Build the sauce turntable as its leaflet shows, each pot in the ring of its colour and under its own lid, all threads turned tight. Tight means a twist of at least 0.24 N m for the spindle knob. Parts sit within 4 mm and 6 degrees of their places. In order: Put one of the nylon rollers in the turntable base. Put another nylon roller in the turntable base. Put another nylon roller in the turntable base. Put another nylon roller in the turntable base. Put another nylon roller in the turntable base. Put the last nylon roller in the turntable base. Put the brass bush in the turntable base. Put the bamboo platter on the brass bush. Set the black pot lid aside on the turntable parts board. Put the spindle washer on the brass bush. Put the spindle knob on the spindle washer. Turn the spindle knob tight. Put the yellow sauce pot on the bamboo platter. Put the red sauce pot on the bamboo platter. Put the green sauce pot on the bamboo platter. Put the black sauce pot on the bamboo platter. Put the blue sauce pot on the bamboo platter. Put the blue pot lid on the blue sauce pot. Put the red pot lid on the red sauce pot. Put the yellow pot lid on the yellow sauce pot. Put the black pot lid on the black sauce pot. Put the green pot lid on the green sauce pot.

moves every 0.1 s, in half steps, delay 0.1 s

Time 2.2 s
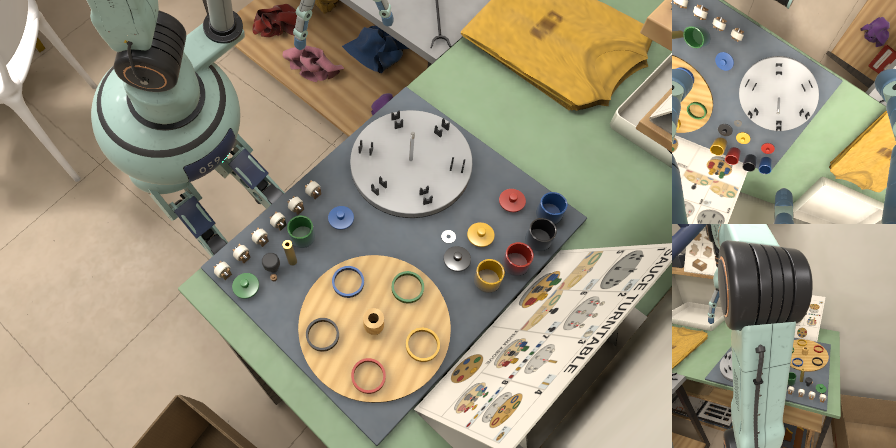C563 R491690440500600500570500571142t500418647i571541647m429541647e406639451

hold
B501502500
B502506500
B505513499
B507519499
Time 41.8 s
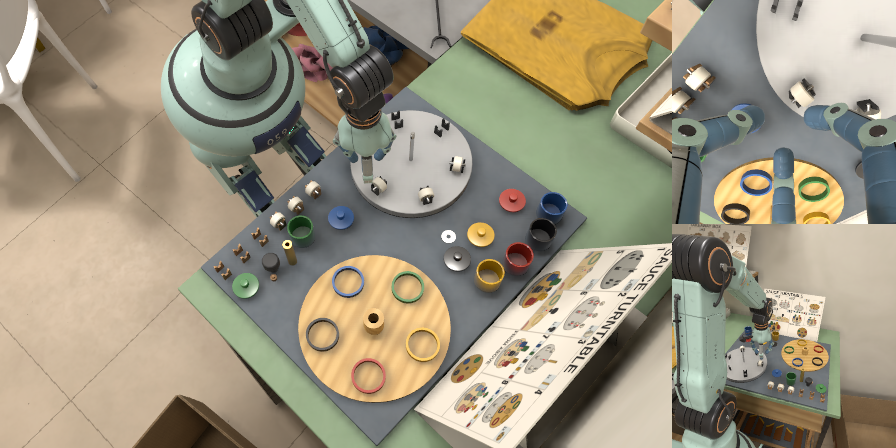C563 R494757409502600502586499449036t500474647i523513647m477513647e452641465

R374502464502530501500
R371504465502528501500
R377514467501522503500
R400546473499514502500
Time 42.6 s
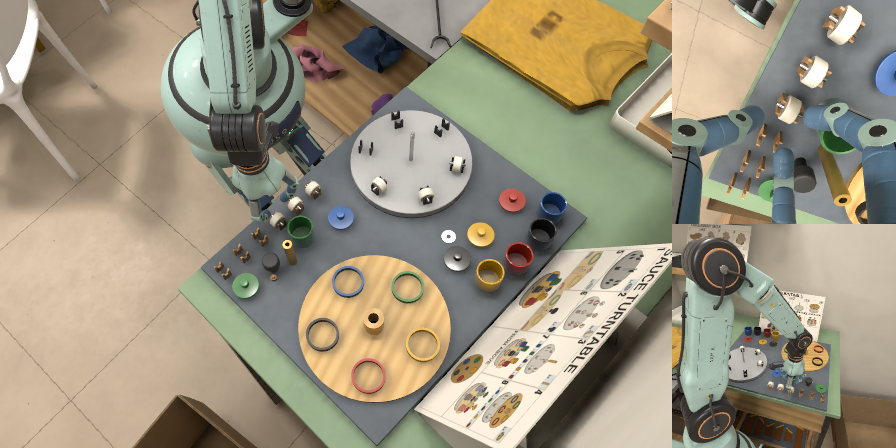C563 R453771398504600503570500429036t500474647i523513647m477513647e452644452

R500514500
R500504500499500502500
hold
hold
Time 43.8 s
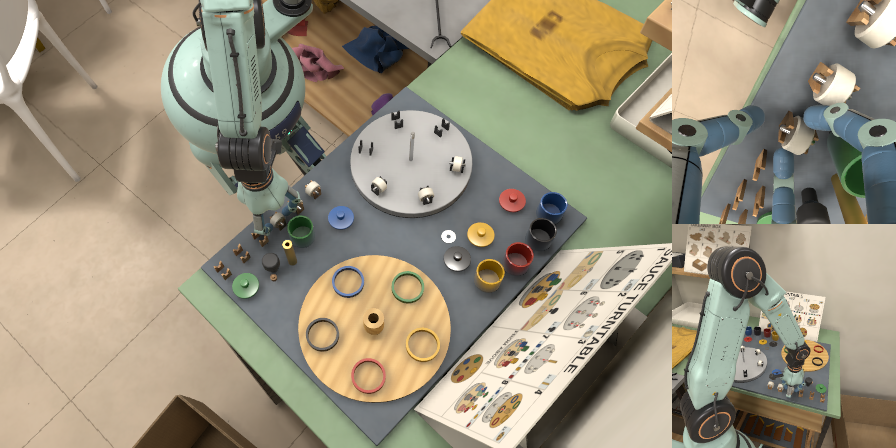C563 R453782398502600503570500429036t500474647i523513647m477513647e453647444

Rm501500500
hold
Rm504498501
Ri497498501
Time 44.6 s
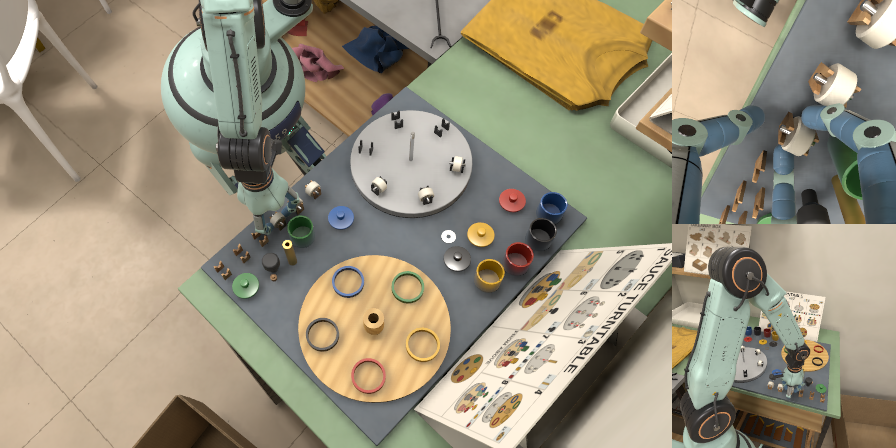C563 R453782398502600502570500429033t500474647i521512648m480511649e453647444

Rm504498501
hold
Rm504499501
hold
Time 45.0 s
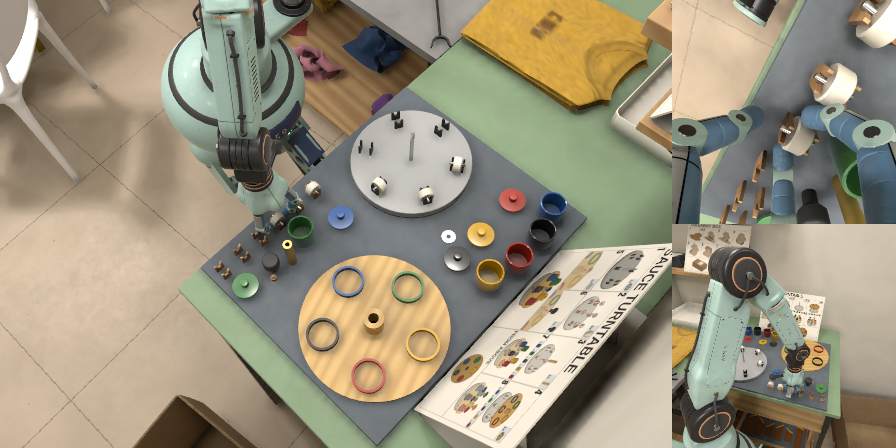C563 R453782398502600502570500429032t500474647i521512648m480511651e453647444

hold
hold
R500498500
R500496500
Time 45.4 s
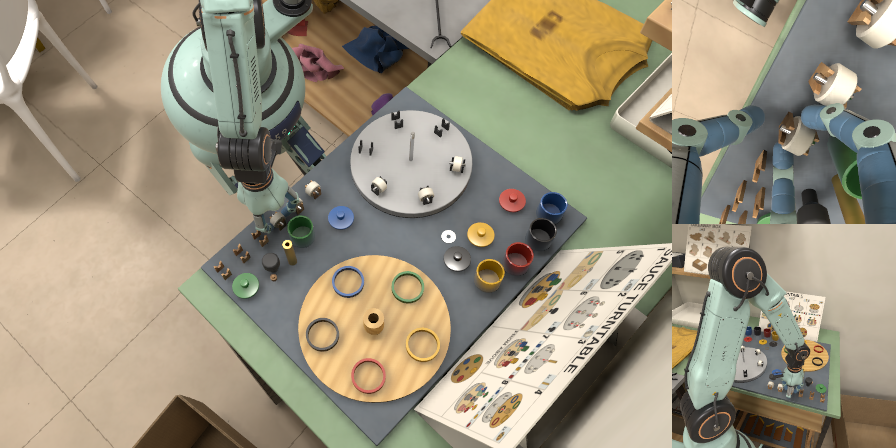C563 R453782398502600502570500429032t500474647i522512648m480511652e453647444

hold
hold
hold
Ri496499501m509496497
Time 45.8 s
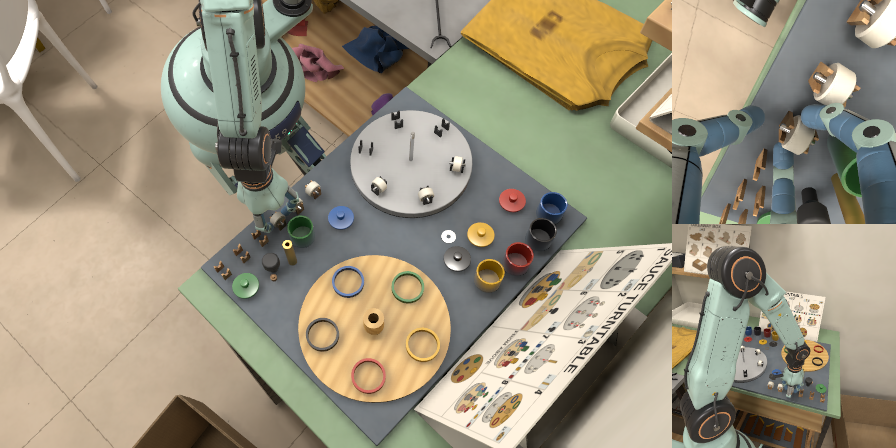C563 R453782398502600502570500429032t500474647i522512648m480511652e453647444

hold
hold
Ri495499499
Rm507498498
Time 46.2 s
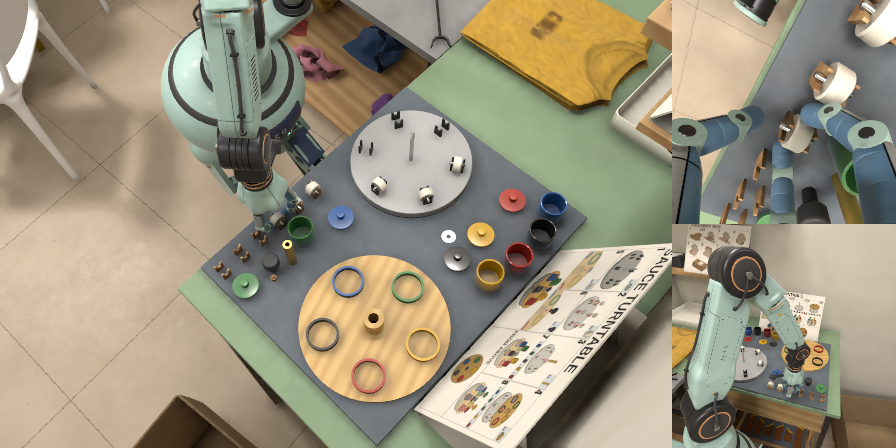C563 R453782398502600502570500429031t500474647i522511650m481509651e453647444

hold
hold
hold
hold
R500494500
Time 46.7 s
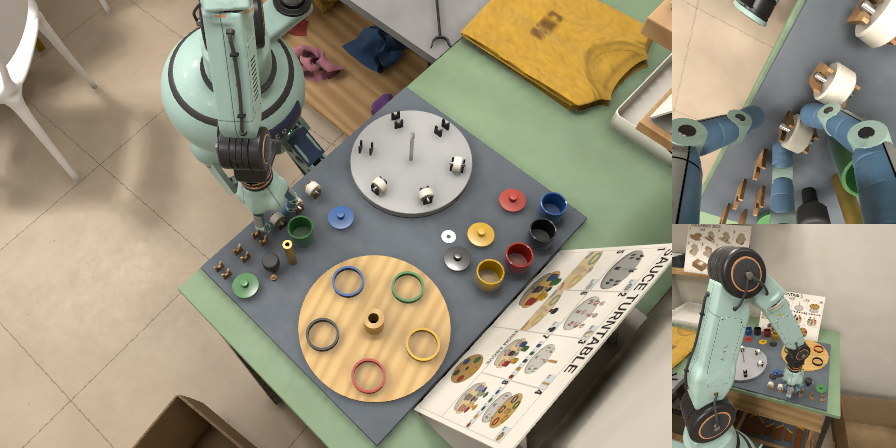C563 R453782398502600502570500429031t500474647i522511650m481509651e453647444

R500486500
R500472500
R502460501
R504442502
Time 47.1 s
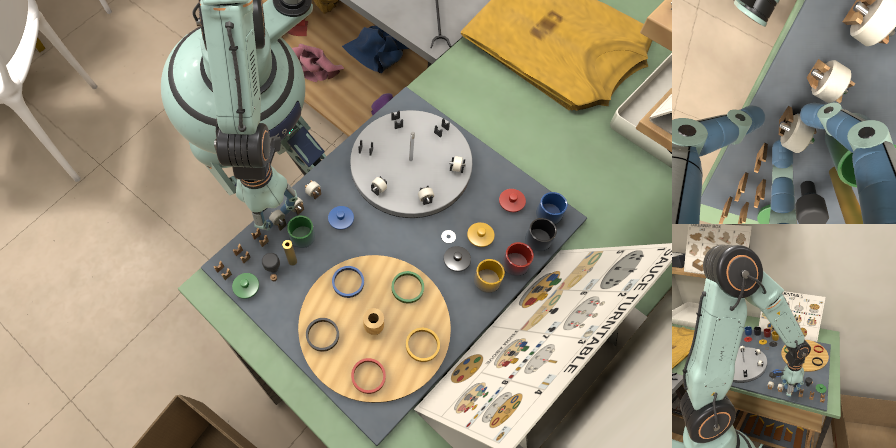C563 R453777398502600502570500429031t500474647i522511650m482509651e452645450

R510428507500498500500
R534414517500484500500
R558410528500464500500
R578426541500452500500
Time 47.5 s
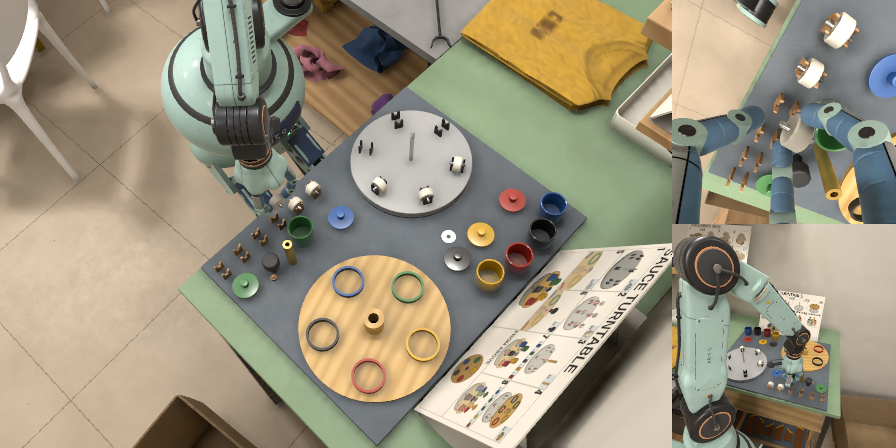C563 R458761401502600502576500435031t500474647i522511650m482509651e451640467

R596444549500444500500
R605466553501442498500
R611480556499440497500
R614490559499440497500
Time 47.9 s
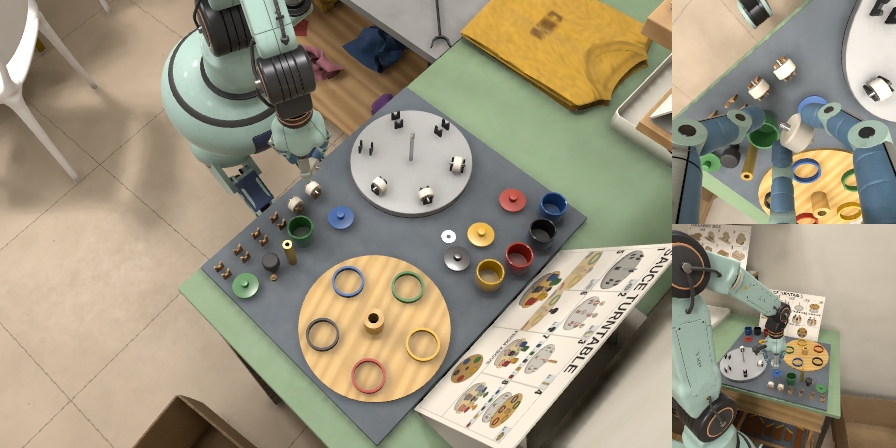C563 R479750412501600501596500471031t500474647i522511650m482508651e446639475

R612498559501440498500
R612502559501440498500
R613502557501442498500
R614506559501440498500
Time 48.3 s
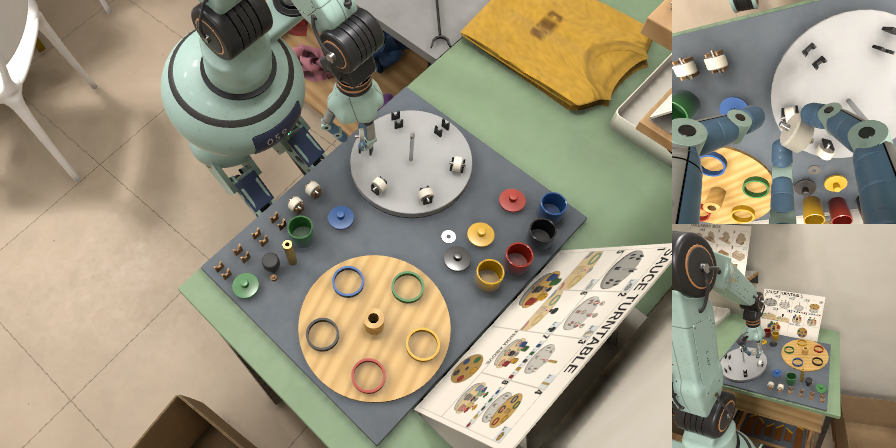C563 R503749424500600500599500516031t500474647i522511650m482508651e448640469

R612512559501440498500
R609526560501440498500
R604544557503442499500
R583564544503456499500
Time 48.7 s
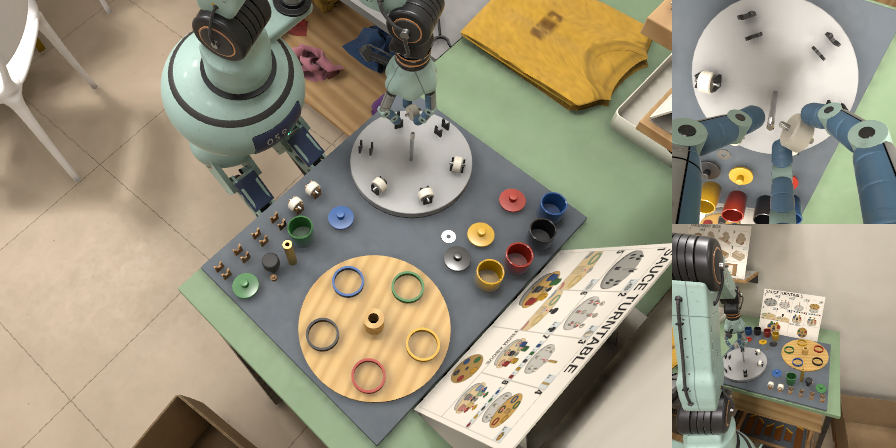C563 R527752437499600500582501557031t500474647i522511650m482508651e462643463

R560578531501472498500
R533570519502486496500
R512550508
R503532503
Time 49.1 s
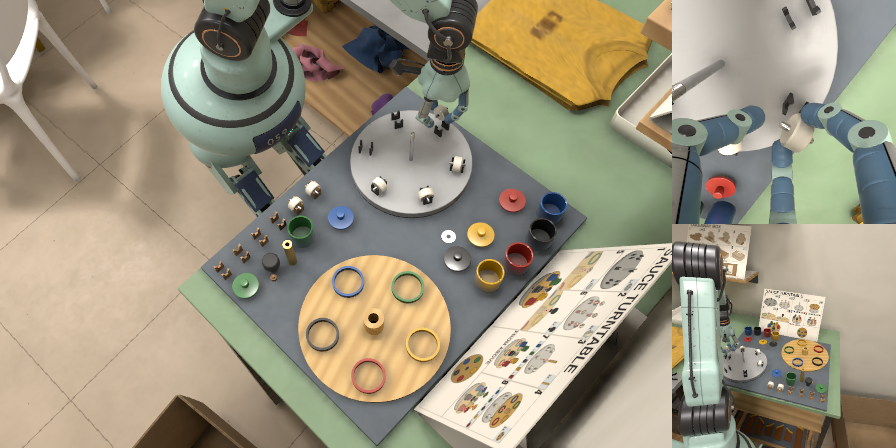C563 R538766442499600500571500571031t500474647i522511650m482508651e475649459

R502516501
hold
R500504500
hold
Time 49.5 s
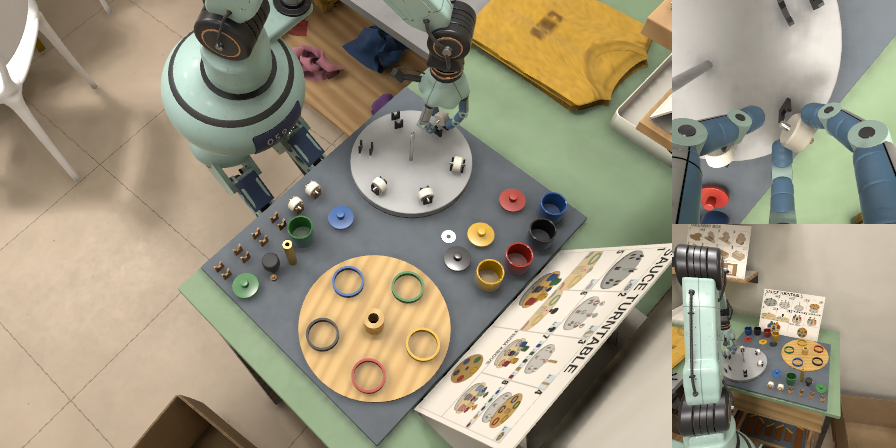C563 R538770442500600501571500571031t500474647i522511650m482508651e476649459

hold
hold
R503502499497494501500
R505506498497490503500
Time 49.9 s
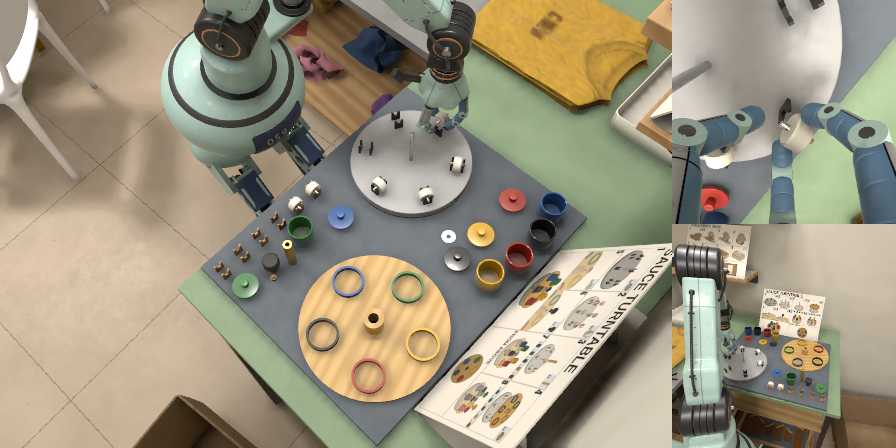C563 R538770442500600500570500572031t500474647i522511650m482508651e476649459

R503510499
R500514500
R500518500
R500522500
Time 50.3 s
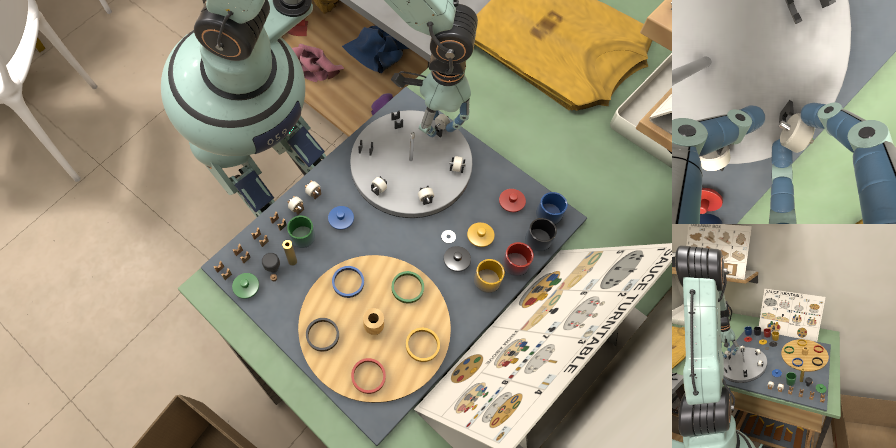C563 R539773442499600499568501574031t500474647i522511650m482508651e479651458

R500520500
R500514500
R500508500
hold
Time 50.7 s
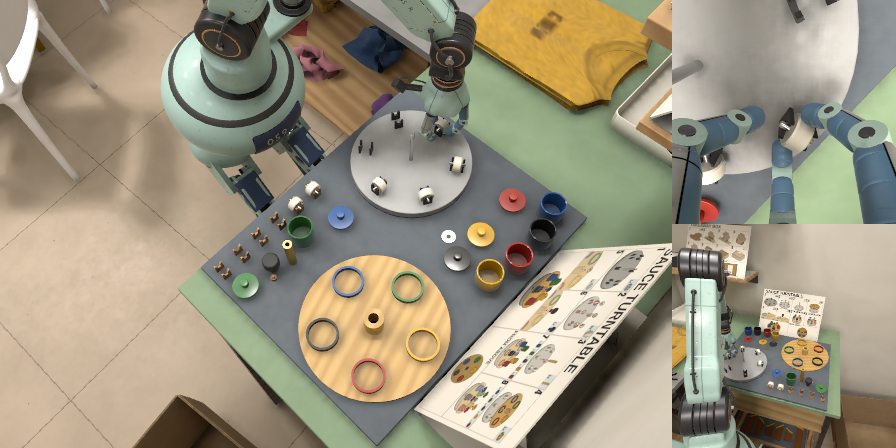C563 R539776442499600499568502574031t500474647i522511650m482508651e481652458

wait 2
Ri497500499m503499499
Ri500499500m501500500
R500498500t500498500i502501500m498501500
Rt500495500i503502500m496503500
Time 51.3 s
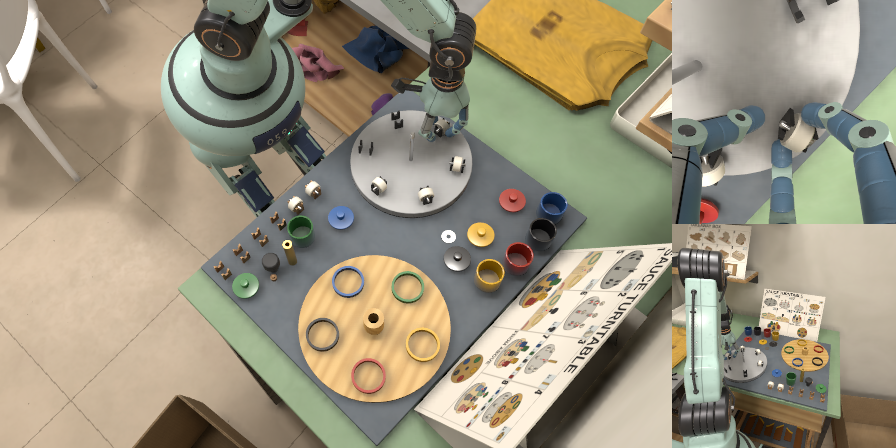C563 R539776442499600499568501574032t500474647i523511650m481508651e481652458

R500492500t500495500i505505499m492506498
R500484500t500499500i502503498m493506497
R500472500t500504500i499501498m497503497
R498462499i497499498m501501498
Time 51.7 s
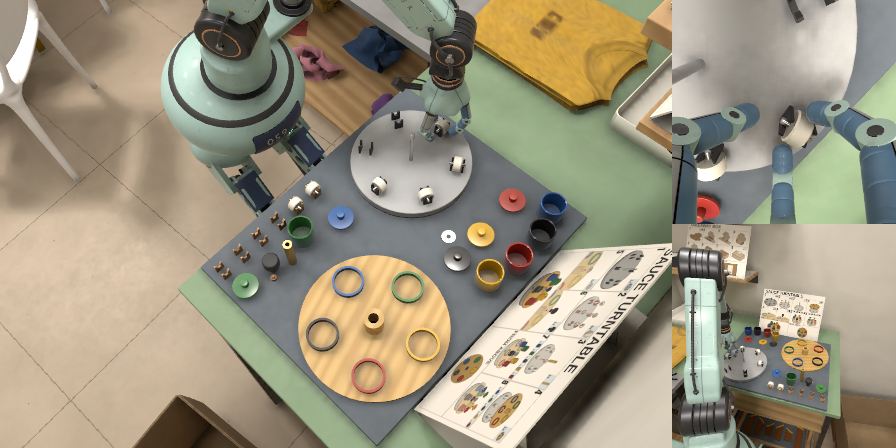C563 R539774442499600499568501574042t500470647i526515649m475513649e479651458

R493448497500508500500m502499499
R484436493500520500500i498499499m502499499
R454430480501536498500
R426432465501552498500
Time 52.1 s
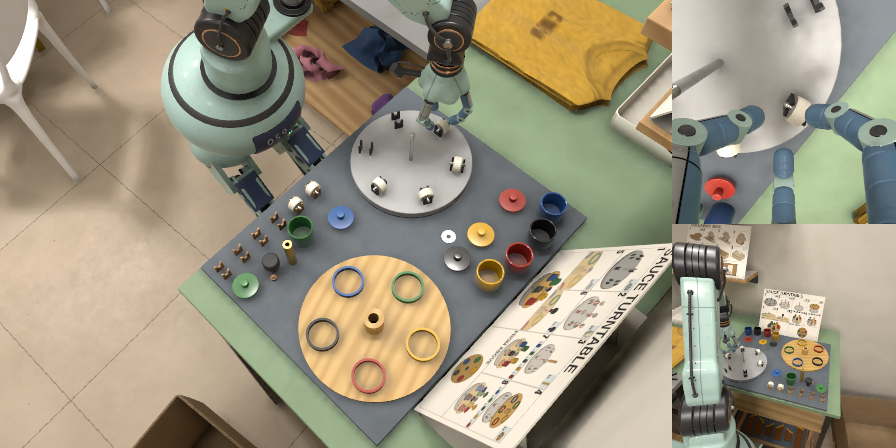C563 R536761441499600499575501566037t500474647i524513647m477513647e467645461

R406450456502558501500
R397468452502558501500i499500500
R391482449502558501500
R389492449502560501500
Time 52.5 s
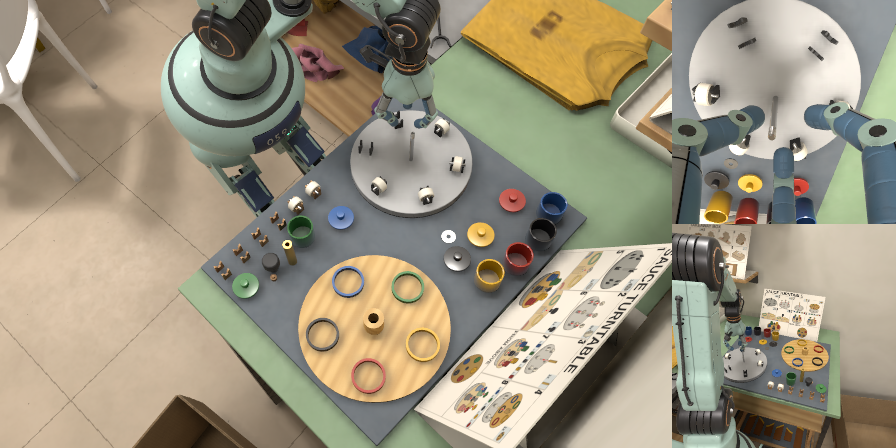C563 R515752431501600501596499528036t500474647i523513647m477513647e450640467

R389500449499558502500
R388506448499558502500
R388512448501560503500
R391520449501560503500
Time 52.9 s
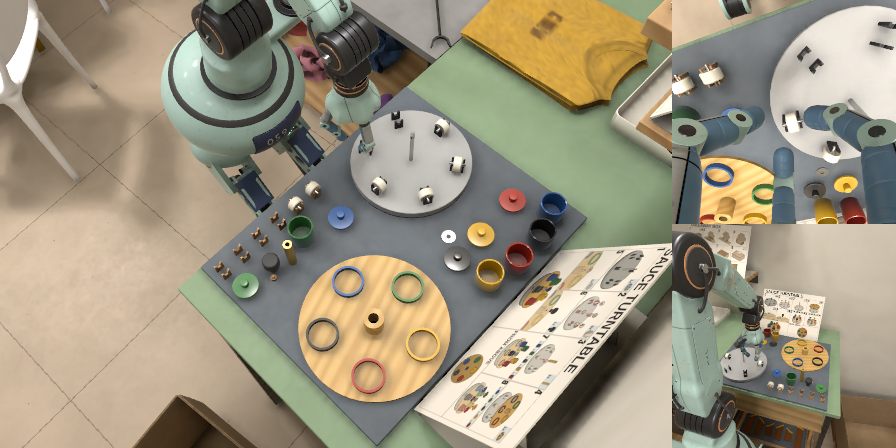C563 R490752420502600501599498484036t500474647i522513647m477513647e445639475

R393536450501560503500
R400552453501558503500
R419566462501556503500
R440576473501548503500
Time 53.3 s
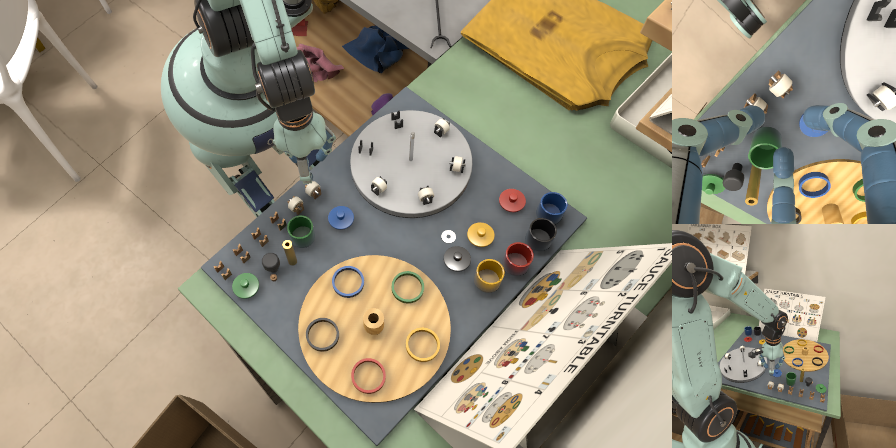C563 R469760410503600502582499443036t500474647i522513647m477513647e450640469

R463570484501530503500
R484552493
R494530499
R497512501
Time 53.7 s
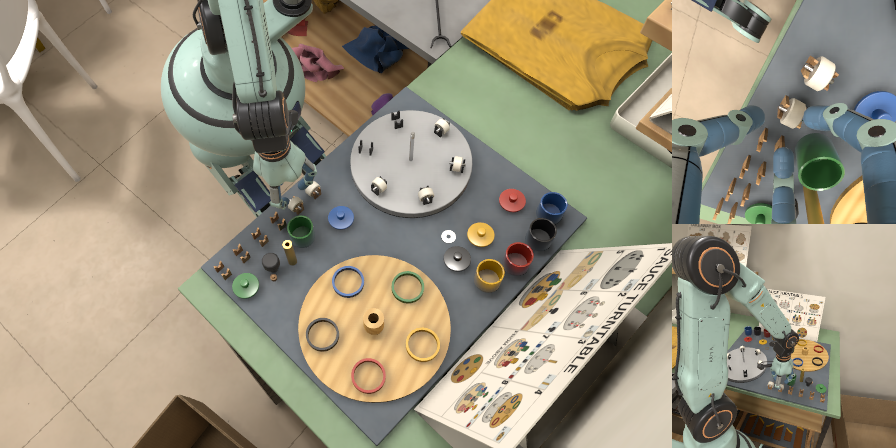C563 R462773407503600503570500429036t500474647i522513647m477513647e453642457

R500504500
hold
R500500500
hold
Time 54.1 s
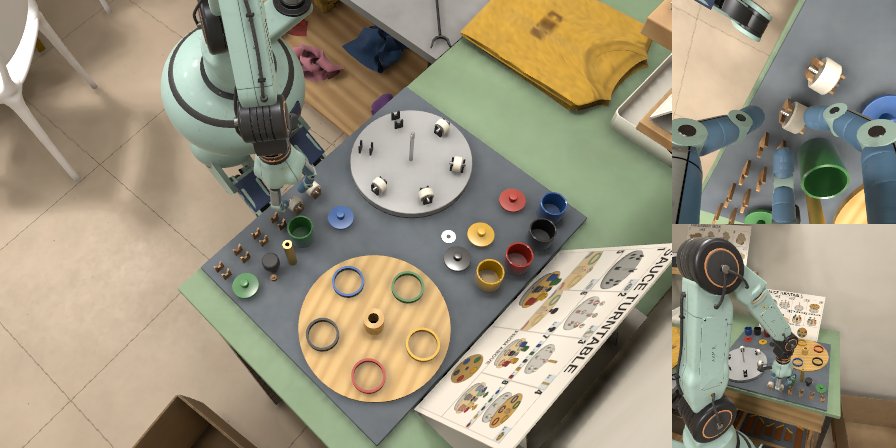C563 R462774407502600503571500429036t500474647i522513647m477513647e453643457

R500502500
R500512500500502500500
R502524501
R502530501
R500530500
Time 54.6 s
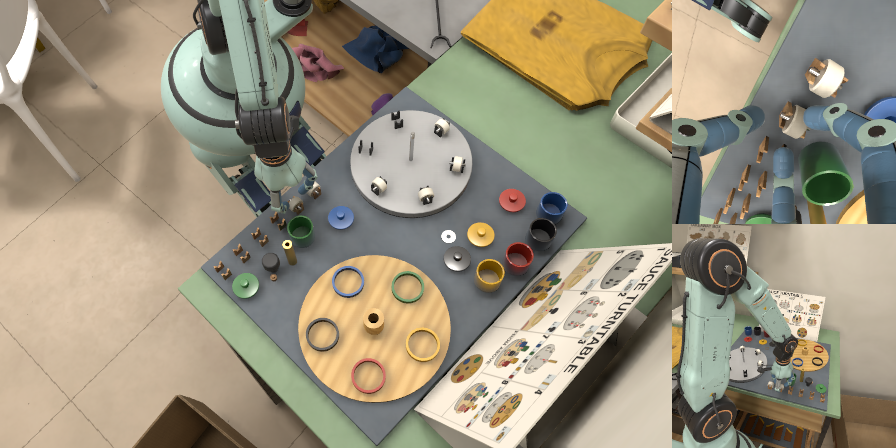C563 R462778407502600503570500429036t500474647i522513647m477513647e454644453

R500522500
R500514500
R500508500
hold
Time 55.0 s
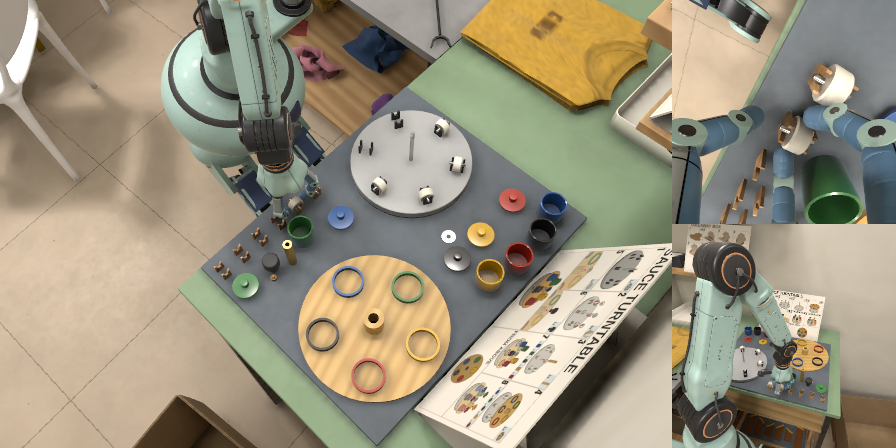C563 R462782407502600503570500429036t500474647i522513647m477513647e455645449

hold
Ri501500500m504498501
Ri497498501
Ri497497501
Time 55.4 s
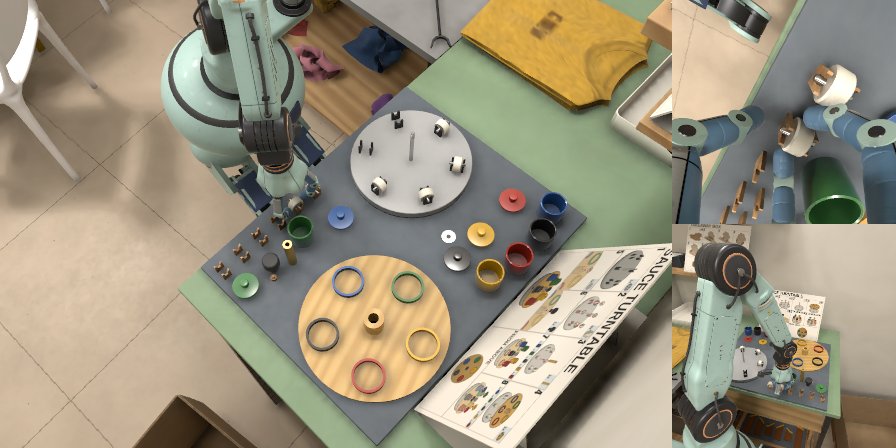C563 R462782407502600503570500429035t500474647i522513647m478512648e455645449

Rm504498501
Ri497497501
Ri496498501m504499501
Rm505500501
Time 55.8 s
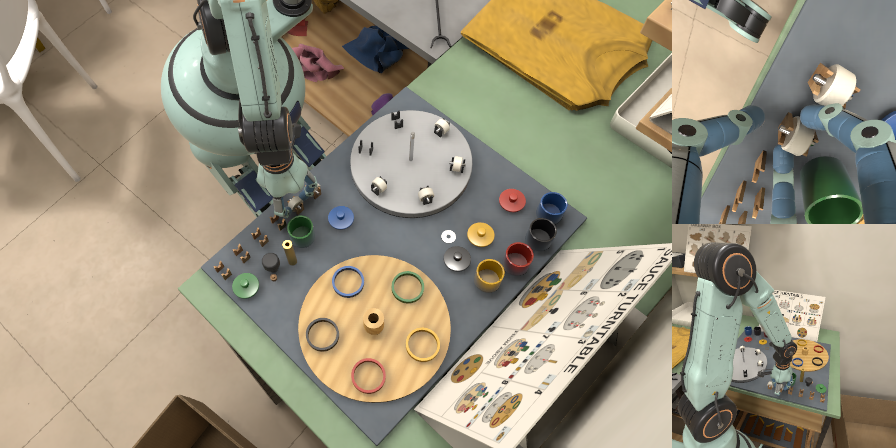C563 R462782407502600503570500429032t500474647i521511649m480511650e455645450

Ri495500501
Ri494501501m507500500
Ri493502500m507499499
hold
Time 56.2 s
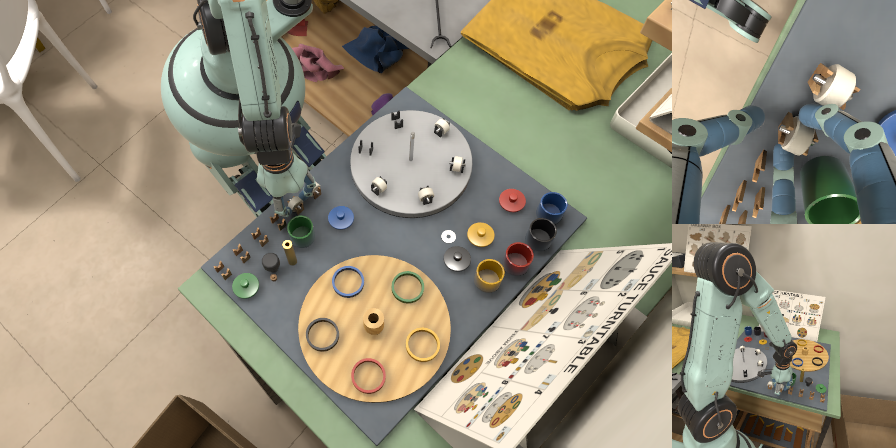C563 R462782407502600502570500429032t500474647i520511651m480511652e455645450

hold
R500494500
R500484500
R500470500
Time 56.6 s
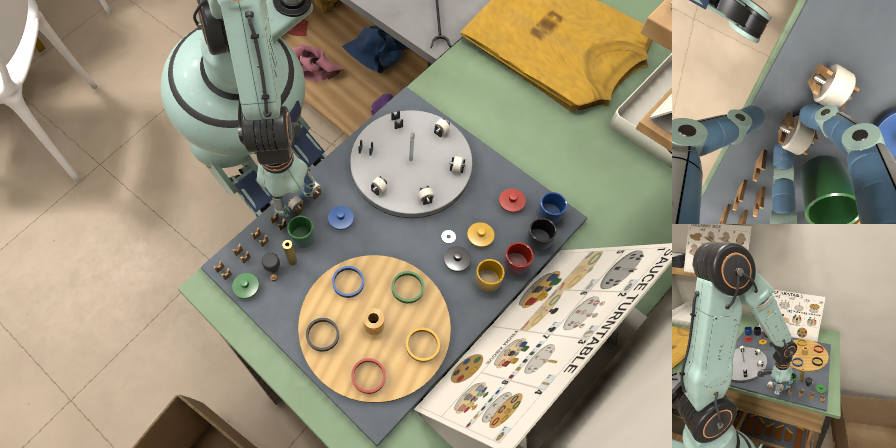C563 R462781407502600503570500429032t500474647i520512652m480511652e455644452

R502460501
R508446506
R521440516500502500500
R549458542500508500500
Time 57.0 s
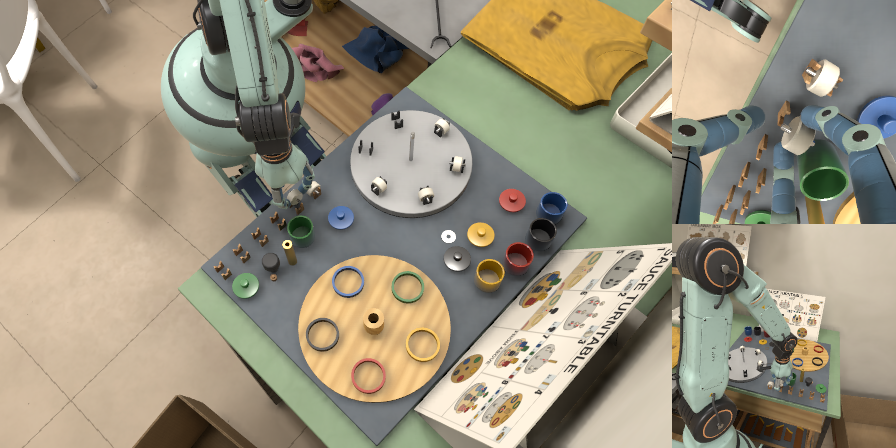C563 R463771408502600502570500428032t500474647i520513652m480511652e452641463

R577482567499514502500
R592496578499524502500
R593500581500534500500
R595500582500538500500
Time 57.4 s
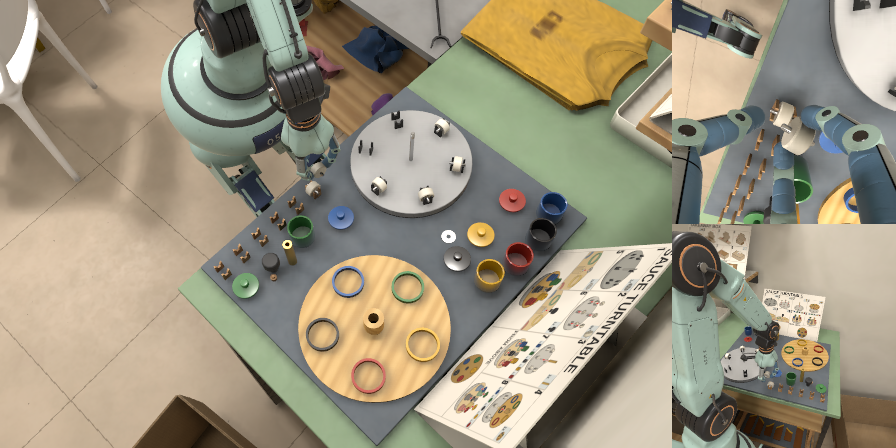C563 R480767422501600501559500419032t500474647i520513652m480511652e448639471

R595502582502538501500
R595502582502538501500
R593502581500536500500
R588502577501524498500
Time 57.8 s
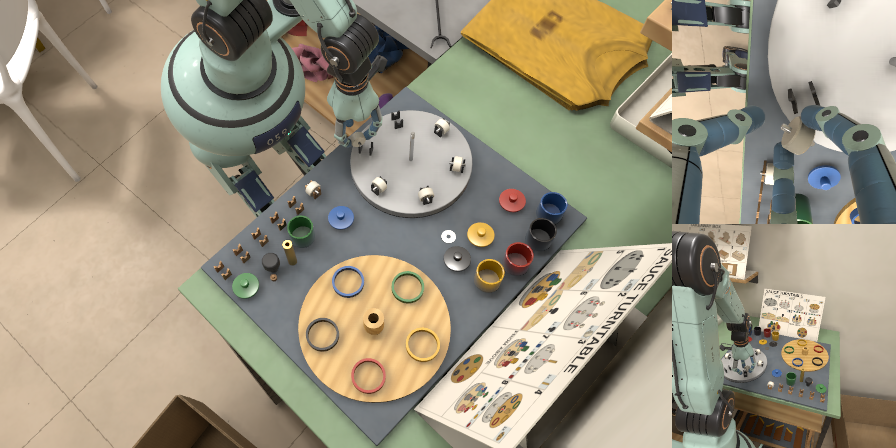C563 R500767440499600499533500406032t500474647i520513652m480511652e451640467

R579504568502510496500
R555512549
R532518527
R516514514503500499500
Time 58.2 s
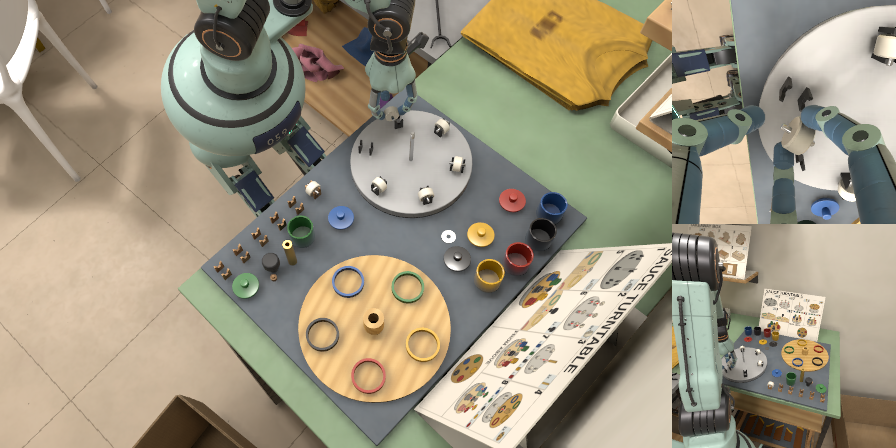C563 R515768452499600499526499403032t500474647i520513652m480511652e459642465

R508508508
hold
R502502501
hold
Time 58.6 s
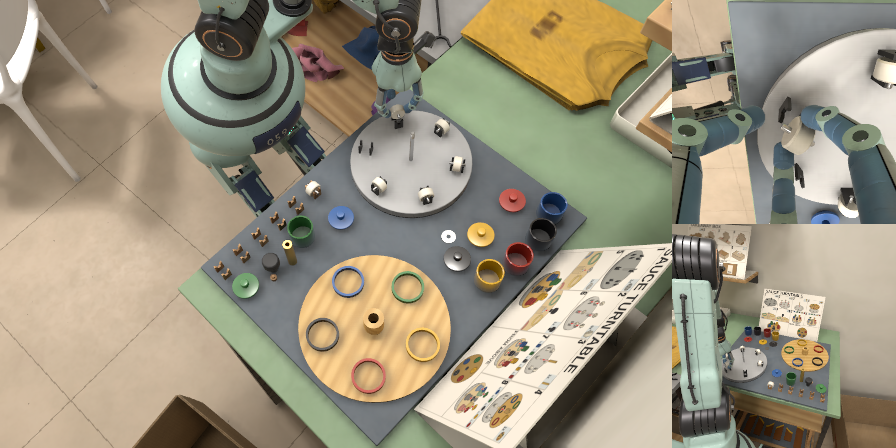C563 R517770454500600500526500403032t500474647i520513652m480511652e460642464

hold
hold
R499502502504498500500
R500506504506496501500
R501510503504496502500
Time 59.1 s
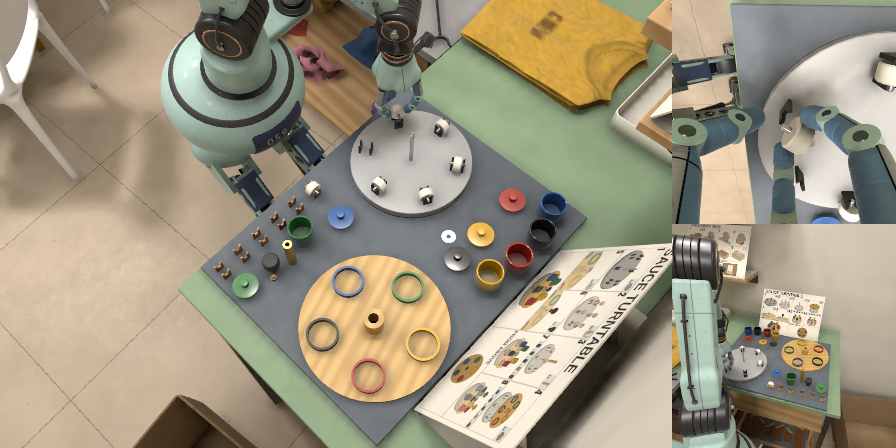C563 R516771454500600502527502404032t500474647i520513652m480511652e461643464

R500514500
R500520500
R500524500
R500520500
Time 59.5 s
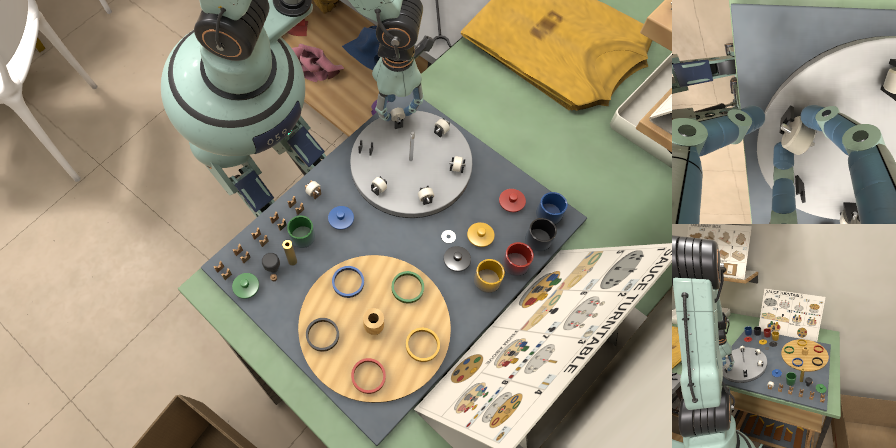C563 R517775454499600503528503404032t500474647i520513652m480511652e465644463

R500514500
hold
hold
hold
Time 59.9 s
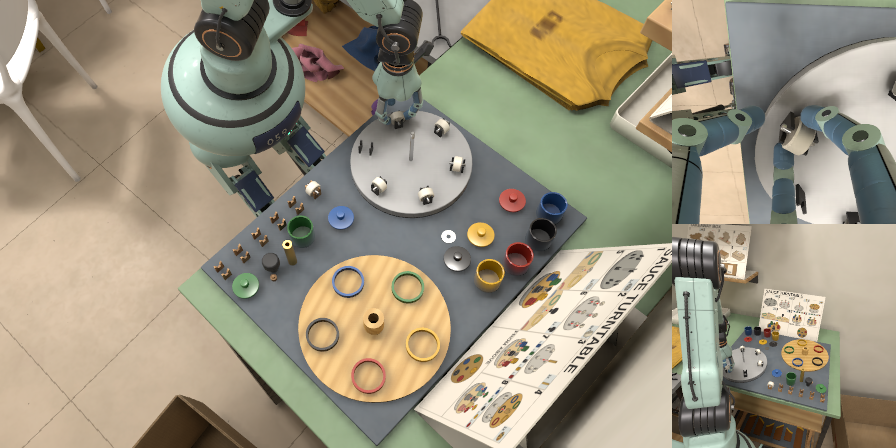C563 R517777454499600503528503404033t500474647i520513652m479511652e466645463

Ri497500499m504499499
Ri499500500m500499500
Rt500498500i502501500m498501500
R500498500t500495500i504502499m496503499
R500492500t500492500i509505497m491506497
R500484500t500497500i506503496m494504496
R500474500t500503500i501500497m499501497
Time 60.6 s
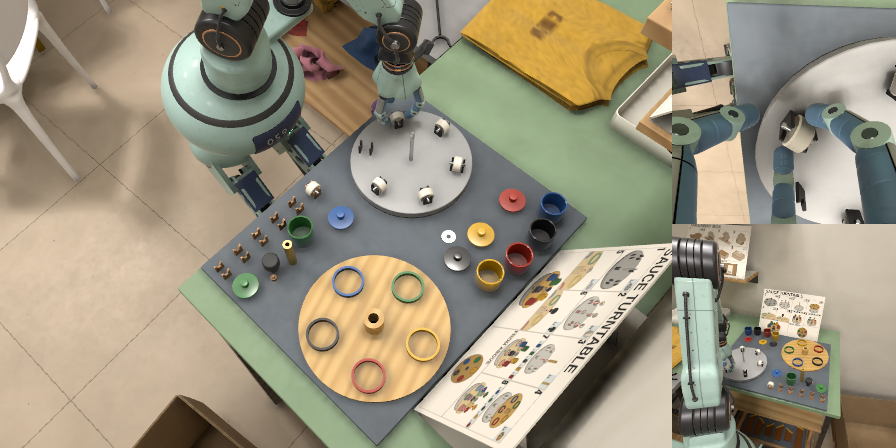C563 R516775454499600503528503404046t500468647i526516649m473515650e465644463

R497466497t500506500i497498498m503499498
R480466482499494502500i497497499m504498499
R461472465497488501500i497498499m503498499
R437484446497480501500m502499499
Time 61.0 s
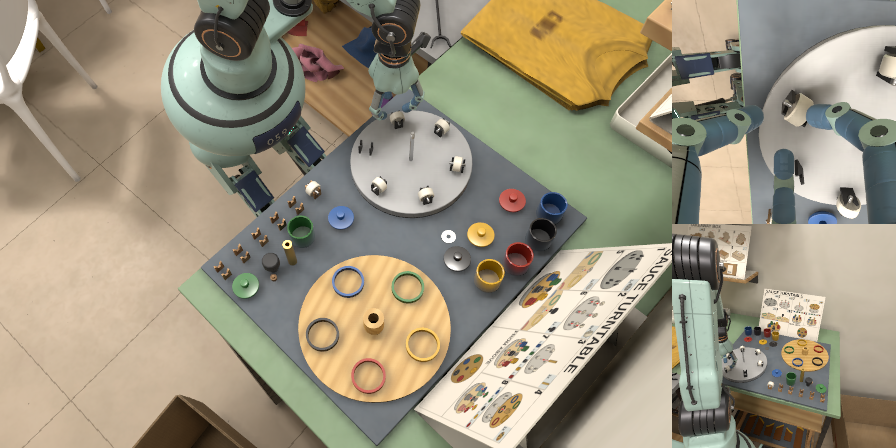C563 R512768450499600502533502405038t500474647i524514647m476514648e456641465

R417496430497474503500
R409500424497472503500
R409500424494472504500
R408500422494472504500
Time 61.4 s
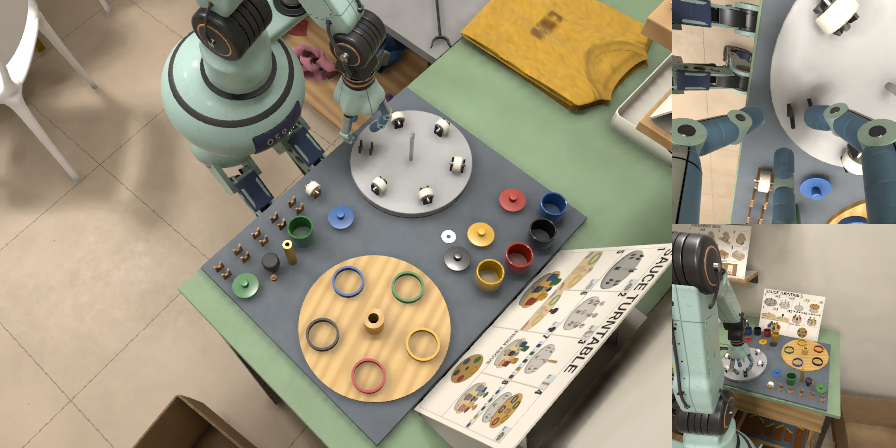C563 R493767434498600500551501414036t500474647i523513647m477513647e448640469

R409502424496472505500
R415512429495474506500
R425522438495476506500
R447530457496484505500
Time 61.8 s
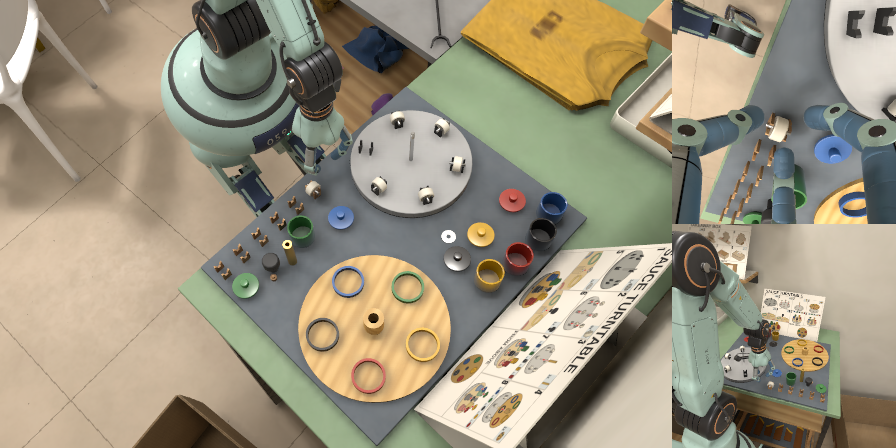C563 R475769419496600497567500426036t500474647i523513647m477513647e450640469

R472532474497492503500
R488524488
hold
R498502499
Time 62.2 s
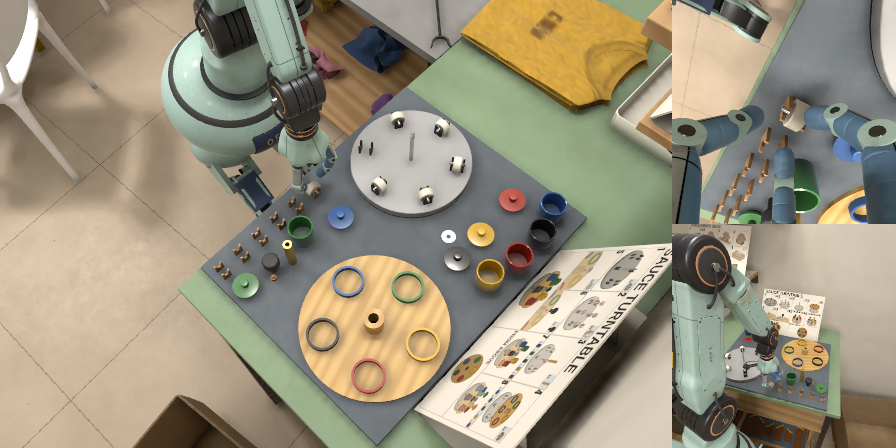C563 R471774416495600496570500428036t500474647i523513647m477513647e452641464

hold
hold
R502512501500498500500
R502526501
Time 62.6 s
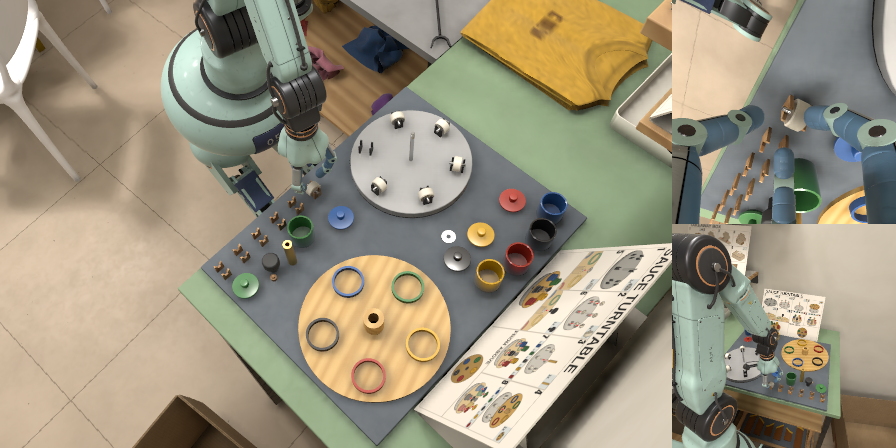C563 R471775416495600495570500429036t500474647i523513647m477513647e453641463

R500530500
R500528500
R500524500
R500516500
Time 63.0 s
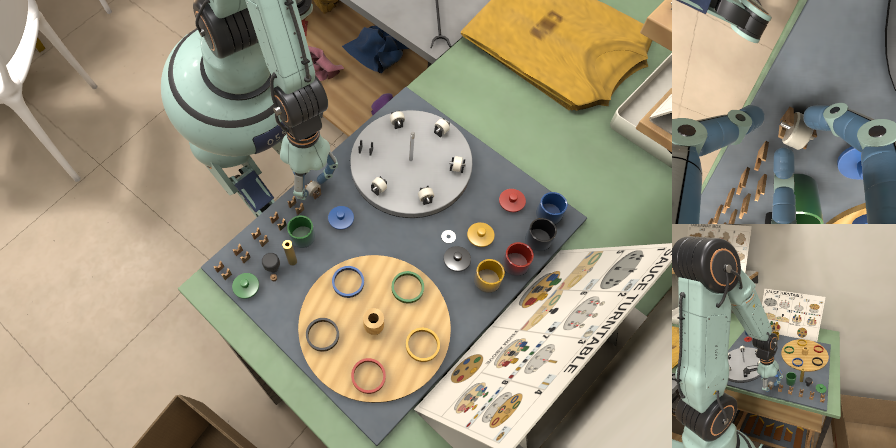C563 R471781416495600495570500429036t500474647i523513647m477513647e456643457

hold
R500502500
hold
hold
